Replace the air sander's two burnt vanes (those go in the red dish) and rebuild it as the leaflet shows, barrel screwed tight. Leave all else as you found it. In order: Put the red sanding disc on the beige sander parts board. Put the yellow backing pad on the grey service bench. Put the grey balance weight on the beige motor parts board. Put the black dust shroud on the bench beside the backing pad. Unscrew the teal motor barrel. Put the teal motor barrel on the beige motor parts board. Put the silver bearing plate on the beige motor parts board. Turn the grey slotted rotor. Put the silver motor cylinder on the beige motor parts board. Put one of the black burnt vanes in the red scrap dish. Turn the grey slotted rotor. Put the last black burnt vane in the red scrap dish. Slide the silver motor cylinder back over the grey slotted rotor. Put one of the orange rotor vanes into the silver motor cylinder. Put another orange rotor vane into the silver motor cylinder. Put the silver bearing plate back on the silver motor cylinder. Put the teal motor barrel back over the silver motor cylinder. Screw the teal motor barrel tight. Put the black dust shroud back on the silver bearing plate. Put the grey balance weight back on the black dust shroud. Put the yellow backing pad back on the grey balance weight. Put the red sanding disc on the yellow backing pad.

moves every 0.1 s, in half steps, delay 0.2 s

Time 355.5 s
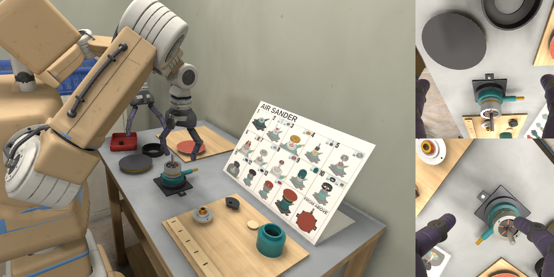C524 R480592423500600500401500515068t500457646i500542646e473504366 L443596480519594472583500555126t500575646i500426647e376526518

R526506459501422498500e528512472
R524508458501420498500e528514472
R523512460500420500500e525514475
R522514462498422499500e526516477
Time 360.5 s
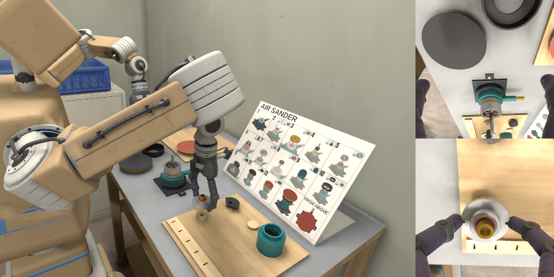C524 R496607401500600501555501416051t500466646i500534647e493520348 L443596480519594472583500555126t500575646i500426647e376526518

R455436573
R451452580500498500500
R449466584
R446478585
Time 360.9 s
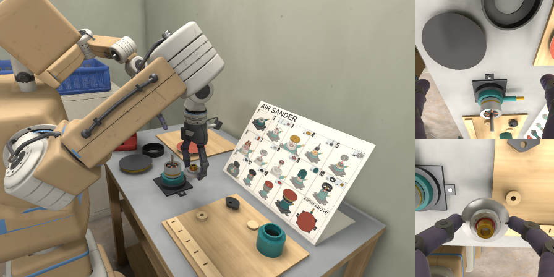C524 R487594416500600500555500417051t500466646i500534647e485513361 L443597480519594472583500556126t500575646i500426647e376526518

R445486588
R447498583
R454512575
R468522553
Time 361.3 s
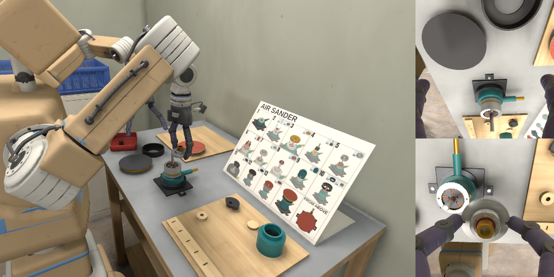C524 R476591435500600499556500417051t500466646i500534647e474513379 L443597480519594472583500556126t500575646i500426647e376526518

R483528525
R495522504
hold
hold
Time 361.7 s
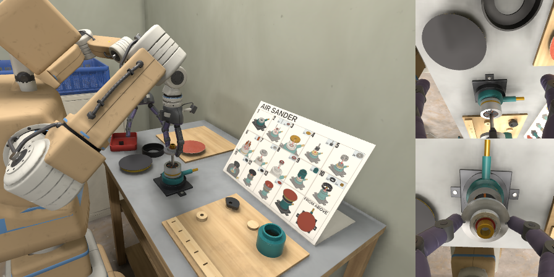C524 R471597443500600500556500417051t500466646i500534647e470517387 L443597480519594472583500556126t500575646i500426647e376526518

hold
hold
hold
R501498494
hold
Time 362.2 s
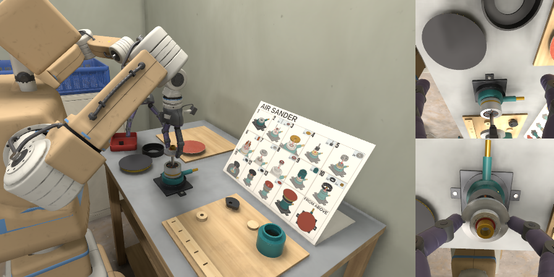C524 R471597443500600500556500417051t500466646i500534647e471517387 L443597480519594472583500556126t500575646i500426647e376526518

hold
hold
R499498497
R498502499499502502500
R498512499
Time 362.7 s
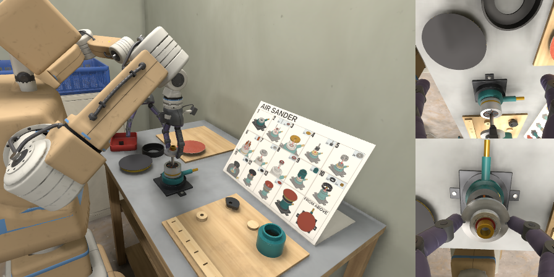C524 R472597442500600500556500417051t500466646i500534647e471517387 L443597480519594472583500556126t500575646i500426647e376526518

R497520496
R498526495
R500530496
R499528497
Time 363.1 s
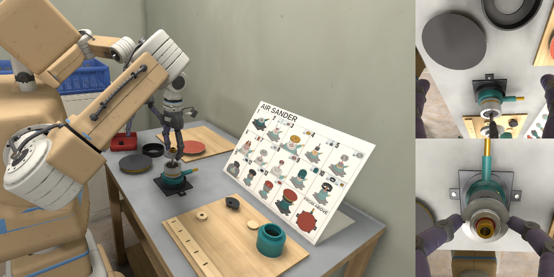C524 R471601442499600500555500416051t500466646i500534647e472520388 L443597480519594472583500556126t500575646i500426647e376526518

R497524496
R499512497
hold
hold
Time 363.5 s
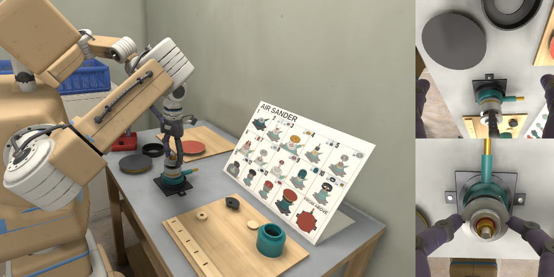C524 R471607442499600499555500416051t500466646i500534647e474523388 L443597480519594472583500556126t500575646i500426647e376526518

hold
R499502497
R499506497
hold
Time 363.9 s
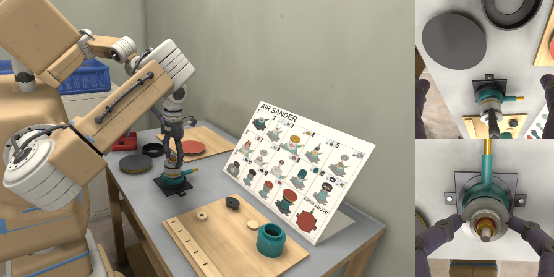C524 R471607443499600500555500416051t500466646i500534647e474523388 L443596480519594472583500556126t500575646i500426647e376526518

R500500496
hold
hold
hold
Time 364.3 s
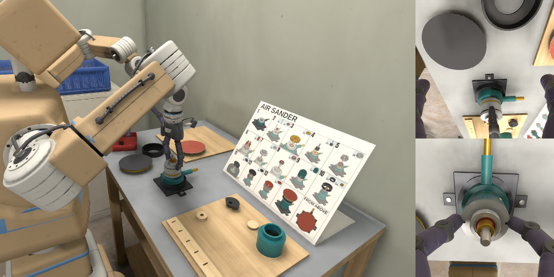C524 R472608442499600500555500416051t500466646i500534647e475523389 L443597480519594472583500556126t500575646i500426647e376526518

R497500496
R497502496t500509498i500487497
Rt500503499i500495499
Rt500499500i500501500
R499498497t500497500i500503500
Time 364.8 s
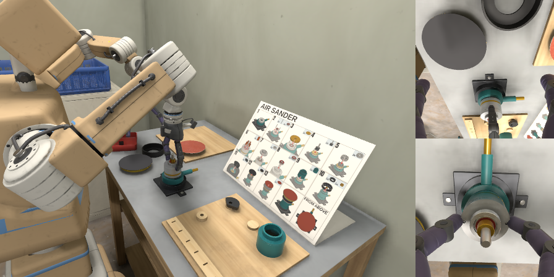C524 R471609442499600500555500416053t500466646i500535647e475524389 L443597480519594472583500556126t500575646i500426647e376526518

Rt500495500i500505500
Rt500492500i500508500
Rt500494500i500505500
hold
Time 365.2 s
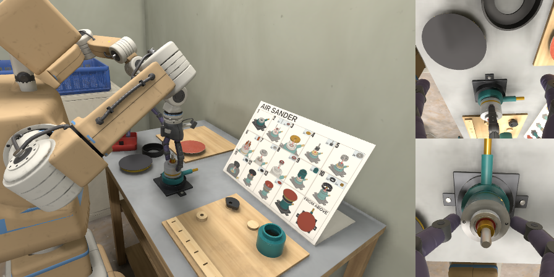C524 R471609442499600500555500416062t500461646i500540647e475524389 L443597480519594472583500556126t500575646i500426647e376526518

R500494496t500495500i500505500
R500476496
R499456497
R499442497
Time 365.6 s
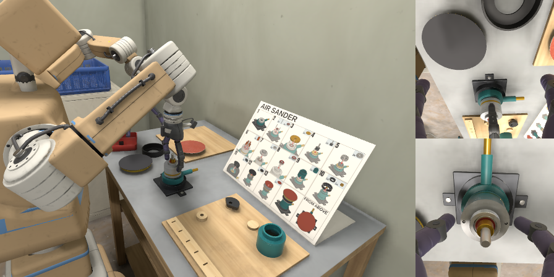C524 R471607442499600500555500416074t500454646i500545647e474523388 L443597480519594472583500556126t500575646i500426647e376526518

R501442494500498500500
R518452478
R539466460500496500500
R559478439499494502500
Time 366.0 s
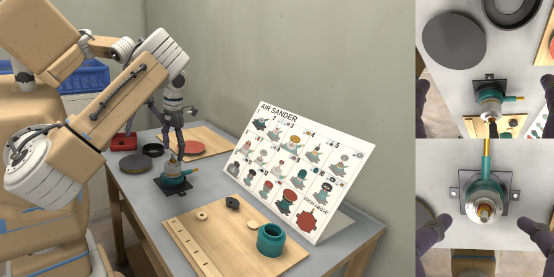C524 R473596441499600500556500417077t500453646i500547647e472517385 L442596480519594472583500555126t500575646i500426647e376526518

R570484426500494500500e533482438
R576490420500494500500
R573494421498492499500
R572496423498492499500
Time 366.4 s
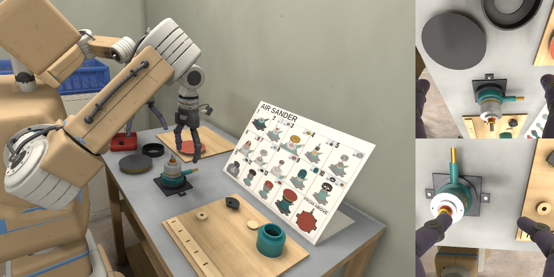C524 R488592427499600500559501420077t500453646i500547647e479513371 L443597480519594472583500556126t500575646i500426647e376526518

R574498424500494500500
R578500421500494500500
R576504420499492497500
R572506423499492497500
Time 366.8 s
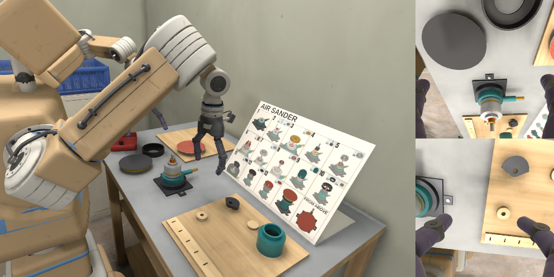C524 R505592411498600500564501423077t500453646i500547647e485512358 L443596480519594472583500556126t500575646i500426647e376526518

R574508424499494497500
R573510425499494497500
R574514424500494500500
R571520424500494500500e524528481
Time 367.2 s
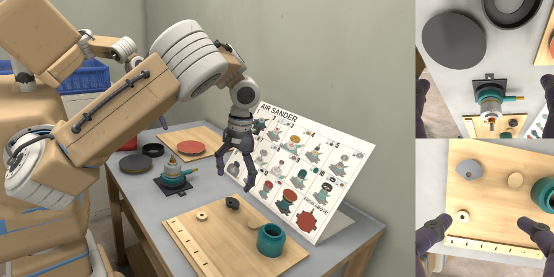C524 R521595394499600500568501426077t500453646i500547647e489514349 L443596480519594472583500556126t500575646i500426647e376526518

R569526428499492497500
R563538436499492497500
R554546445499494497500
R531544467
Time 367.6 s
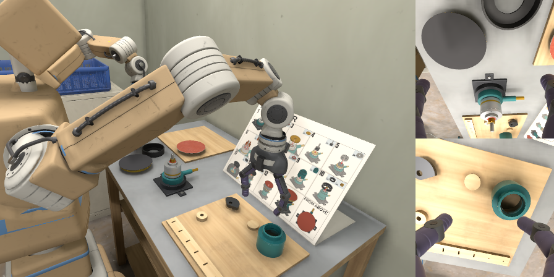C524 R538603378499600500572501431077t500453646i500547647e493520345 L443596480519594472583500556126t500575646i500426647e376526518

R509536487e519534494
R499520497
hold
R497496501500498500500
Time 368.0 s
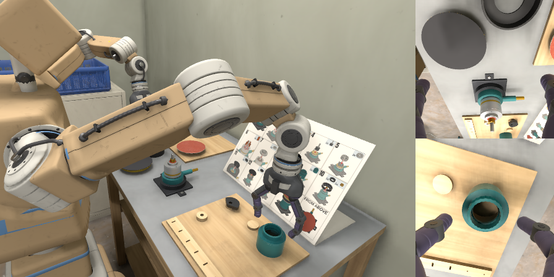C524 R541609375499600500572501431077t500453646i500547647e497526342 L443596480519594472583500556126t500575646i500426647e376526518

R497496501
hold
hold
hold
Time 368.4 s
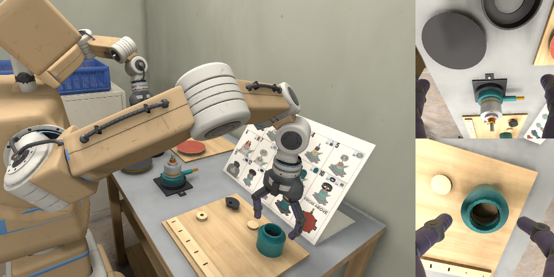C524 R541609375499600500573501432077t500453646i500547647e497526343 L443596480519594472583500556126t500575646i500426647e376526518

R495496502
hold
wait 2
R496508498
R496518498
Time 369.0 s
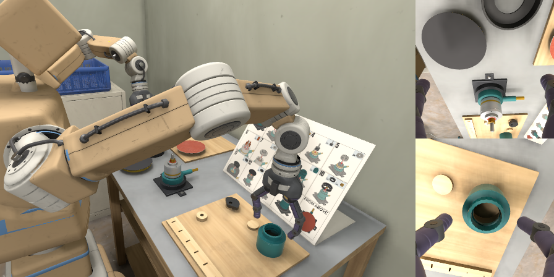C524 R541609375499600500573501432077t500453646i500547647e497526343 L443596480519594472583500556126t500575646i500426647e376526518

R497532496
R496540498e515534497
R496536498e515534497
R498522499
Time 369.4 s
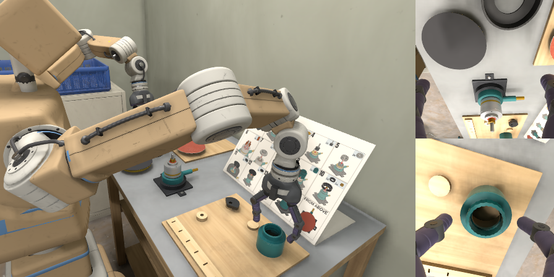C524 R541615375499600500573501432077t500453646i500547647e499530342 L443596480519594472583500556126t500575646i500426647e376526518

R498510499
R497502501
R496498500
hold
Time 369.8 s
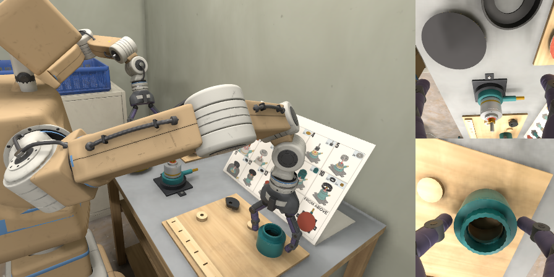C524 R541620375499600500573501432077t500453646i500547647e500533341 L443596480519594472583500556126t500575646i500426647e376526518

Rt500505500i500495500
hold
Rt500505500i500495500
Rt500505500i500495500
Rt500505500i500495500
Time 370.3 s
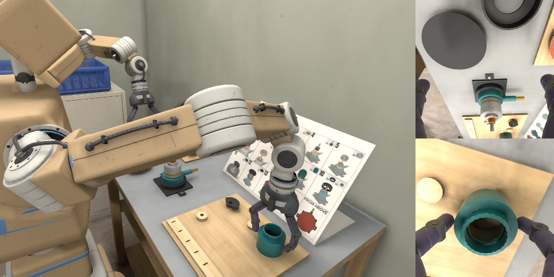C524 R541620375499600500573501432069t500457646i500543647e500533341 L443596480519594472583500556126t500575646i500426647e376526518

Rt500505500i500499500
Rt500502500i500496500
Rt500506499i500490499
Rt500510498i500482497
Rt500511498i500482497
R498494499t500512498i500481497
R498478499
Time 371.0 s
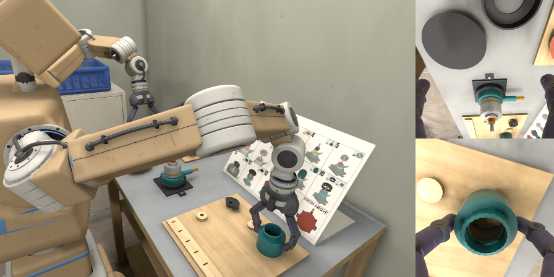C524 R541620375499600500573501432062t500461646i500540646e500533341 L443596480519594472583500556126t500575646i500426647e376526518

R495460502501496498500
R485436512501488498500
R473418522500478500500
R457416539500472500500
